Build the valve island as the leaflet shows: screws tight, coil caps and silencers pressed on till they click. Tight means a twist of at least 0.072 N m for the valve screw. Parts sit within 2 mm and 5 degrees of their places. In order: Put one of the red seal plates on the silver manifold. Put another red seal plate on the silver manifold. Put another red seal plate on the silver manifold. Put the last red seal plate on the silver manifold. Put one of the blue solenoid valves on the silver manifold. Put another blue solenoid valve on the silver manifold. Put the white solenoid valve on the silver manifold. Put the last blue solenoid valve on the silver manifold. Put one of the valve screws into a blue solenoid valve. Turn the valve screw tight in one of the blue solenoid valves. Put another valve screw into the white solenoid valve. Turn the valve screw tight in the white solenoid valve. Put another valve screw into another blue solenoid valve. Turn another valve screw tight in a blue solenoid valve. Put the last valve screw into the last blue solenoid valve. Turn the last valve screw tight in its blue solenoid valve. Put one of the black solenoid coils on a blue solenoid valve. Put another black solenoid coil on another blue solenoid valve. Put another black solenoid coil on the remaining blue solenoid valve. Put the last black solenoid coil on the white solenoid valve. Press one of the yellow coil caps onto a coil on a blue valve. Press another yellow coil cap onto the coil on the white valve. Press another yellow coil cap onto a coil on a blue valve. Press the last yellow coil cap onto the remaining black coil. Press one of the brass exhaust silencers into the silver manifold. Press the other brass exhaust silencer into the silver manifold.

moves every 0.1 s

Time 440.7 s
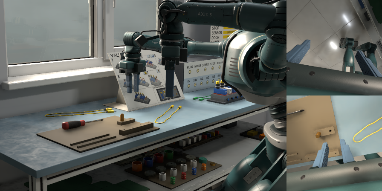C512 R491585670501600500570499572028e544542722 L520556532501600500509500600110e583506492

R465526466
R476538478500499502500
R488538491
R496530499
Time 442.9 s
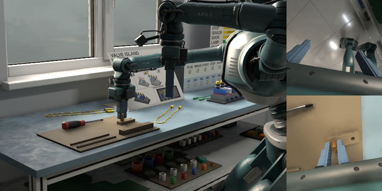C512 R480610659500600500570501572014e537553709 L520556532501600500509500600110e583506492

R500469500
R500453500
R502445501
R512448510500500499500
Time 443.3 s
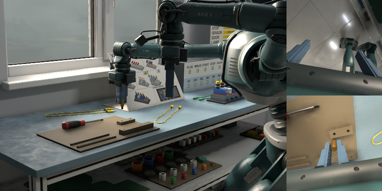C512 R480594660499600500570501572014e537544710 L520556532501600500509500600110e583506492

R524457521
R535474533
R543489540
R546497543e541500547
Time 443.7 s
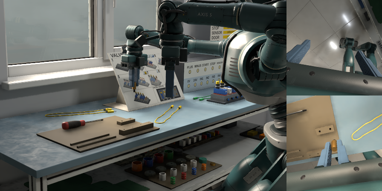C512 R495578673499600500570501572014e547540725 L520556532501600500509500600110e583506492

R547499544e546499544
R548501544
R547501543
R547501543
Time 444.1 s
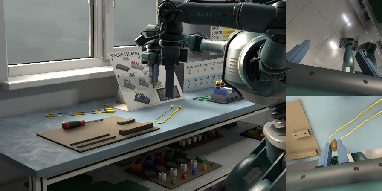C512 R515578693499600500570501572014e569540743 L520556532501600500509500600110e583506492

R547501543
R547501544
R547501544499500499500
R547501544
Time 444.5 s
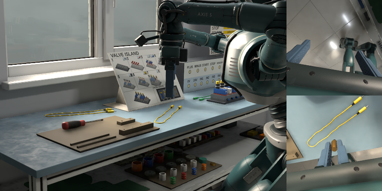C512 R533578710499600500570500572014e598539752 L520556532501600500509500600110e583506492

R547501543
R547501543
R547500543e563497487
R547500544e560500482
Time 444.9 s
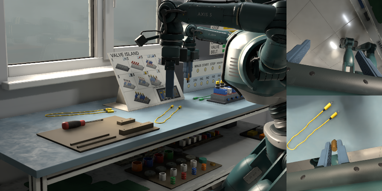C512 R554578729500600500570500572014e628537750 L520556532501600500509500600110e583506492

R546501543
R546501543
R547500543
R546500543e536490475
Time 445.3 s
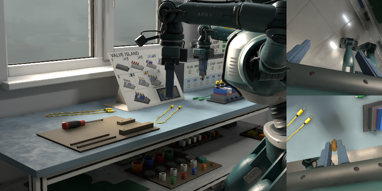C512 R577578751500600500570500572014e650536740 L520556532501600500509500600110e583506492

R546500543501500500500e529491477
R546500543e522497481
R546501543e515500486
R546501542e511499489
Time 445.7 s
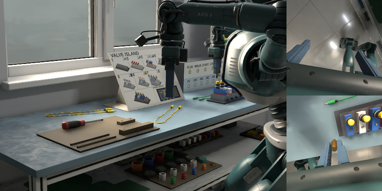C512 R594578768500600500570500572014e660534731 L520556532501600500509500600110e583506492

R546500543e507500493
R546500543e502500498
R546501543e498500502
R546503543
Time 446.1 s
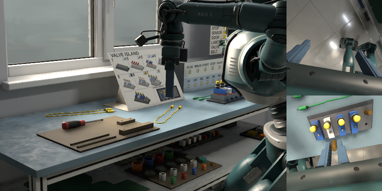C512 R618578790500600500570500572014e661534730 L520556532501600500509500600110e583506492

R544506542
R539516538
R533528533
R519538520
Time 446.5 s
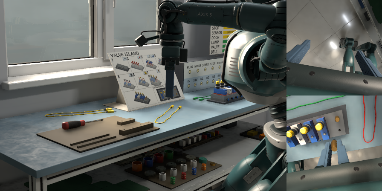C512 R635585807501600499570500572014e656535735 L520556532501600500509500600110e583506492

R505540507e499518502
R498530501
R497517500501500500500
R498507500
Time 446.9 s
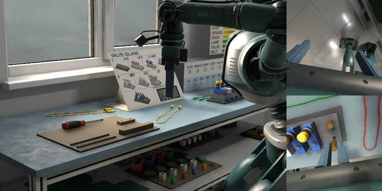C512 R637598808501600500570499572014e655541735 L520556532501600500509500600110e583506492

hold
hold
R500500500
R500502501
R500504501
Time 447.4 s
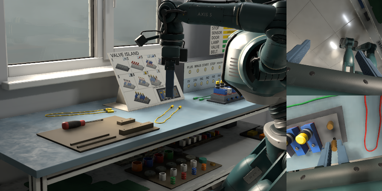C512 R637599809501600501570499572014e655541735 L520556532501600500509500600110e583506492

R499505501
R499505500
R500505500
R500505500
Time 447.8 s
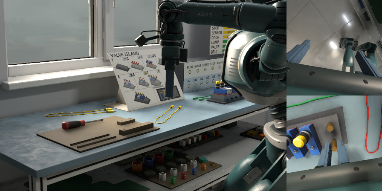C512 R637602809501600501570499572014e655542736 L520556532501600500509500600110e583506492

R500505500
R500505500
R500505500
R500505500
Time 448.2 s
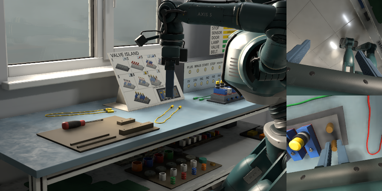C512 R637604809501600501570499572014e655543736 L520556532501600500509500600110e583506492

R500505500
R500505500
R500507500
R500509500
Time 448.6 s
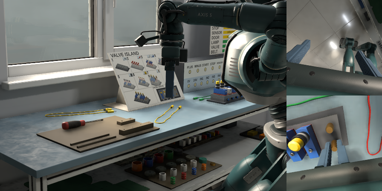C512 R637604809501600501570499572014e655543736 L520557532501600500509500600110e583506492

hold
hold
R499506500
R499504500
R499502500
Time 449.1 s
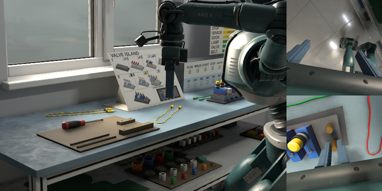C512 R637604809501600501570499572014e655543736 L520557532501600500509500600110e583506492

R499499500
R499498500
hold
hold
R500499500
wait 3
R500500500
hold
hold
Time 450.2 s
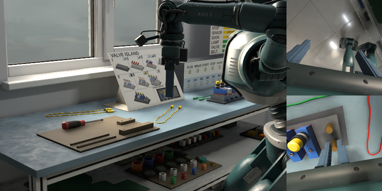C512 R637604809501600501570499572014e655543736 L520556532501600500509500600110e583506492

hold
R500500500500500500511
hold
hold
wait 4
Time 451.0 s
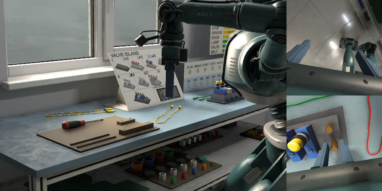C512 R637604809501600501570499572025e655543736 L520556532501600500509500600110e583506492

hold
hold
R500489500
R499473500
R500460500
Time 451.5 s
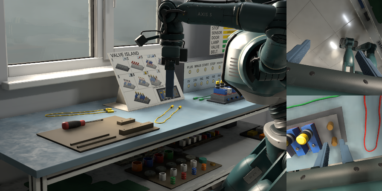C512 R637599809501600501570499572025e655540735 L520556532501600500509500600110e583506492

R500452499500499500520
R496450496e500483500
R491452491499500500540
R484458483499500500533
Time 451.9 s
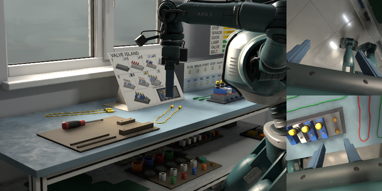C512 R634575806501600501569499572050e655532735 L520556532501600500509500600110e583506492

R476466476500500500525
R476475476
R482484481
R490492489
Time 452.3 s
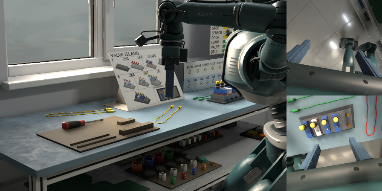C512 R625565797501600501569498572070e659527731 L520556532501600500509500600110e583506492

hold
R499500500
hold
hold
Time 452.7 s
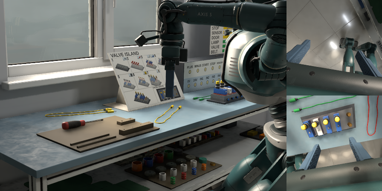C512 R624565796501600501569499572070e659527731 L520556532501600500509500600110e583506492

hold
hold
hold
hold
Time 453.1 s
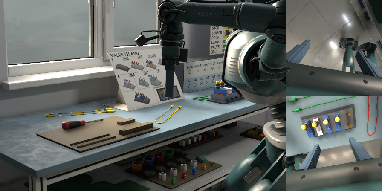C512 R624565796501600501569499572070e659527731 L520556532501600500509500600110e583506492

hold
hold
